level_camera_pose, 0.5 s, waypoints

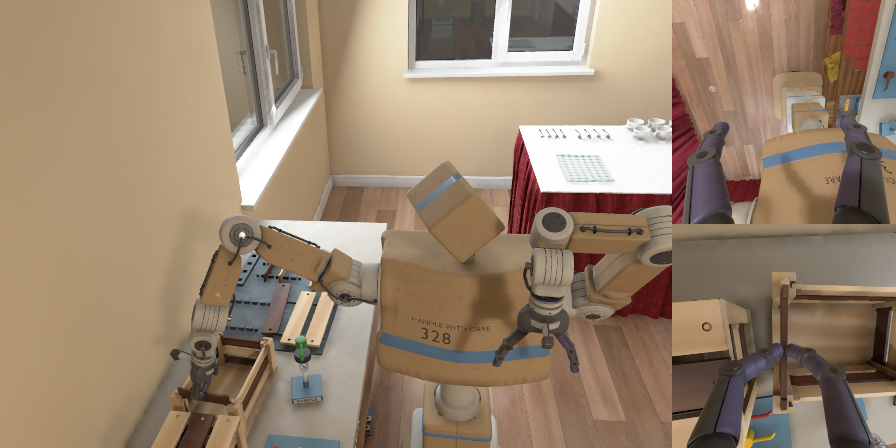R -420 1112 1062, -22 96 15, 29 -8 95, 0, tips 0 -8 145, 0 8 146. L 350 832 831, 0 100 0, -98 0 17, 126, tips 0 75 146, 0 -74 147. Base. Camera 1271, -3 50 86, 100 6 0
R395778515478596515529492595000t500500500i500500500 L588708458500600500402500517126t500500500i500500500 B500500500

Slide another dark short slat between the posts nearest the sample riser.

R395789515478596515528492596000t500526485i500460471 L587708458
